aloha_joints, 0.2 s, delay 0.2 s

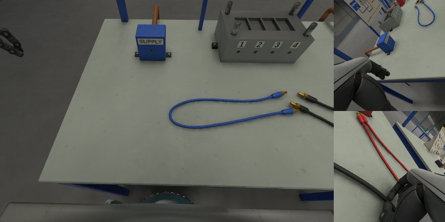R joints 131 128 -115 101 52 -62 35, 270 -707 -2, 0 0 -100, 59 -81 0, 0, tips 18 36 106, 19 55 108, 7 44 64. L joints 40 69 5 101 98 -96 -31, 450 420 165, 0 0 -100, -65 76 0, 96, tips 15 12 123, 21 -104 125, 4 -107 125. Torso joints 232. Base. Head 1 59. Camera 168 1 420, 51 1 -86, 2 -100 0
[0.690, 1.202, 0.092, 1.759, 1.702, -1.676, -0.540, 1.00, 0.015, 0.012, 0.123, 0.021, -0.104, 0.125, 0.004, -0.107, 0.125, 2.292, 2.231, -2.002, 1.758, 0.910, -1.081, 0.607, 0.00, 0.018, 0.036, 0.106, 0.019, 0.055, 0.108, 0.007, 0.044, 0.064, 0.232, 0.000, 0.000, 0.000, 0.020, 1.030]

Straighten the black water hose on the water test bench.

[0.686, 1.200, 0.091, 1.759, 1.699, -1.674, -0.542, 1.00, 0.015, 0.012, 0.123, 0.021, -0.106, 0.124, 0.004, -0.107, 0.125, 2.290, 2.222, -1.916, 1.783, 0.940, -1.165, 0.581, 0.24, 0.017, 0.020, 0.107, 0.016, 0.075, 0.107, 0.007, 0.043, 0.074, 0.233, 0.000, 0.000, 0.000, 0.019, 1.029]
